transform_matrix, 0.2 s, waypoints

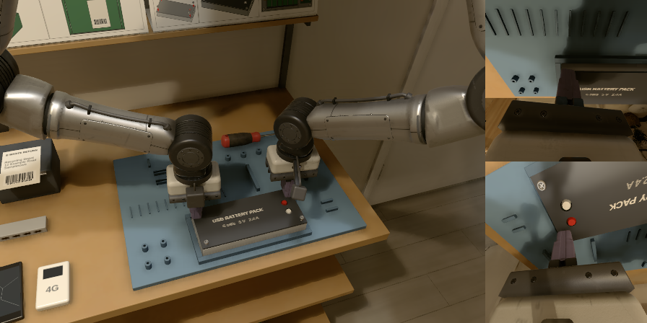R 3 -83 64, 0 0 -100, 13 99 0, 0. L 2 117 64, 0 -1 -100, -16 -99 1, 0. Base. Camera -503 213 688, 67 -25 -69, -31 -95 4
right matrix: -0.991 0.131 -0.003 0.003 0.131 0.991 -0.001 -0.083 0.003 -0.001 -1.000 0.064; gripper: 0.000
left matrix: 0.987 -0.162 0.002 0.002 -0.162 -0.987 -0.006 0.117 0.003 0.006 -1.000 0.064; gripper: 0.000
base: 0.000 0.000 0.000

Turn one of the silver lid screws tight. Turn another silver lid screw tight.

right matrix: -0.969 0.248 -0.003 0.004 0.248 0.969 -0.001 -0.083 0.003 -0.002 -1.000 0.052
left matrix: 0.960 -0.279 0.001 0.002 -0.279 -0.960 -0.007 0.117 0.003 0.006 -1.000 0.052
